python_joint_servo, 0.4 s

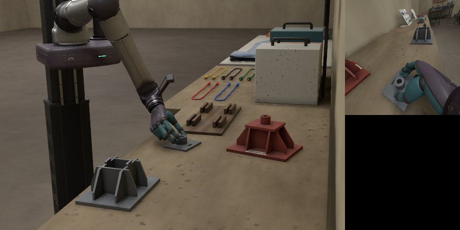R joints -4 82 31 107 25 -72 29, 529 224 31, 49 50 -71, 71 -70 0, 49, tips 15 14 124, 24 78 125, 7 78 125, -10 40 66, -21 39 59. Torso joints 851. Base. Camera 1930 -482 521, -87 42 -26, 44 90 -2
arm.servo_j([-0.062, 1.426, 0.542, 1.864, 0.443, -1.257, 0.501])
arm.gripper.move(0.049)
arm.move_thumb(0.015, 0.014, 0.124)
arm.move_index(0.024, 0.078, 0.125)
arm.move_middle(0.007, 0.078, 0.125)
arm.move_ring(-0.010, 0.040, 0.066)
arm.move_little(-0.021, 0.039, 0.059)
torso.move(0.851)
base.move(0.000, 0.000, 0.000)

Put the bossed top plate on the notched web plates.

arm.servo_j([-0.065, 1.433, 0.540, 1.853, 0.443, -1.253, 0.499])
arm.gripper.move(0.036)
arm.move_thumb(0.015, 0.020, 0.124)
arm.move_index(0.024, 0.070, 0.125)
arm.move_middle(0.007, 0.070, 0.125)
